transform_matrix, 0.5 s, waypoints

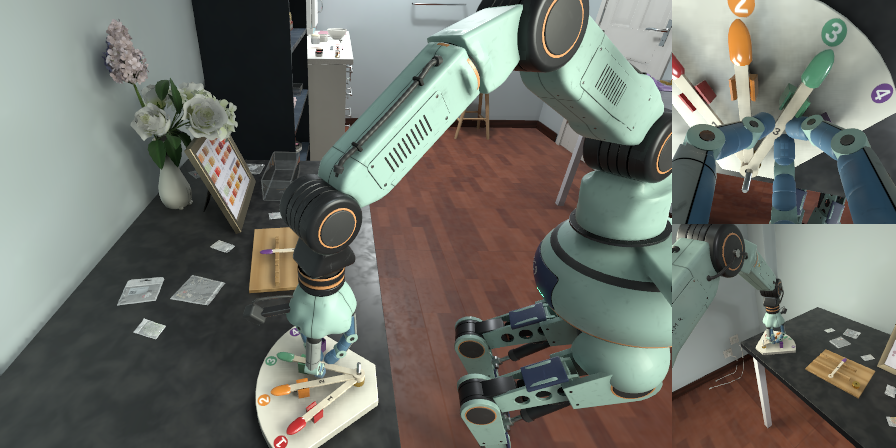R 442 387 779, 0 0 -100, -4 -100 0, 9, tips 0 -17 148, 9 5 147, -8 5 146. Base. Camera 348 760 1256, 17 -83 -53, -98 -21 1
matrix: 0.999 -0.043 -0.003 0.442 -0.043 -0.999 -0.004 0.387 -0.003 0.004 -1.000 0.779; gripper: 0.009; thumb: 0.000 -0.017 0.148; index: 0.009 0.005 0.147; middle: -0.008 0.005 0.146
base: 0.000 0.000 0.000

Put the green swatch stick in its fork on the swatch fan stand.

matrix: 0.999 -0.043 -0.003 0.442 -0.043 -0.999 -0.003 0.387 -0.003 0.003 -1.000 0.779; gripper: 0.013; thumb: 0.000 -0.021 0.148; index: 0.010 0.005 0.147; middle: -0.010 0.006 0.146
